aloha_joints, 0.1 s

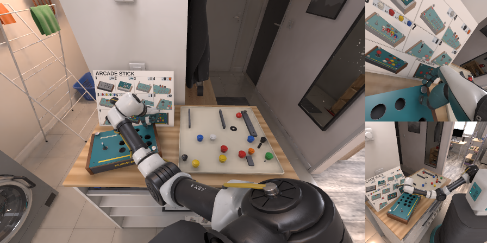R joints 43 -7 69 -38 -92 58, 605 -263 78, -1 0 -100, 48 -88 0, 30, tips 15 24 125, 24 69 125, 6 69 125, -10 40 66, -21 39 59. Torso joints 364. Base. Head -38 42. Camera 71 -54 611, 57 -46 -69, -61 -79 2
[0.745, -0.122, 1.201, -0.671, -1.605, 1.007, 0.31, 0.015, 0.024, 0.125, 0.024, 0.069, 0.125, 0.006, 0.069, 0.125, -0.010, 0.040, 0.066, -0.021, 0.039, 0.059, 0.364, 0.000, 0.000, 0.000, -0.662, 0.733]

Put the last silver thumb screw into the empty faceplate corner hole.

[0.755, -0.106, 1.303, -0.639, -1.650, 0.883, 0.34, 0.015, 0.023, 0.125, 0.024, 0.071, 0.125, 0.006, 0.070, 0.125, -0.010, 0.041, 0.065, -0.021, 0.039, 0.060, 0.364, 0.000, 0.000, 0.000, -0.661, 0.733]
